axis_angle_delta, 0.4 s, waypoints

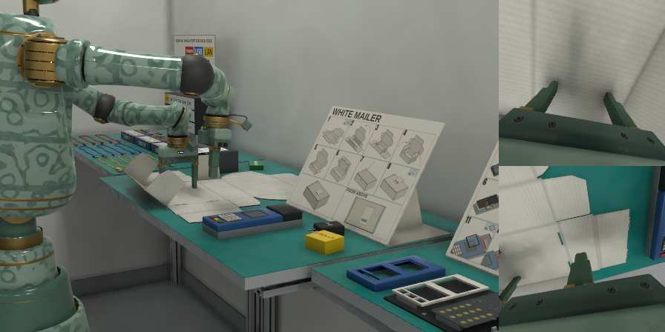R 491 -151 95, -11 -6 -99, -3 -100 6, 0. L 473 67 15, 0 1 -100, -100 6 0, 86. Base. Camera -182 -1698 450, 44 88 -20, 89 -45 0

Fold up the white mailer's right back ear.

right position: 7.2 -5.5 -3.6; rotation: -0.62 -0.77 0.18 6.8; gripper: 0.0
left position: -0.1 0.0 -1.1; rotation: 0.70 0.59 0.41 0.3; gripper: 8.7
base: 0.0 0.0 0.0
